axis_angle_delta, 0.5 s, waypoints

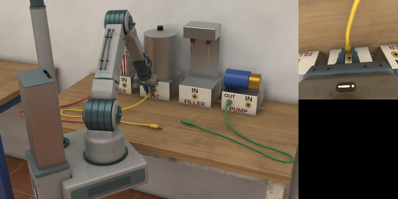R 486 476 57, 33 26 -91, -61 79 0, 17. Base. Camera -342 -1185 898, 40 81 -43, 89 -46 -3

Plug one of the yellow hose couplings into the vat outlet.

position: 1.9 1.7 0.0; rotation: 0.66 -0.26 0.70 0.1; gripper: 0.0
base: 0.0 0.0 0.0
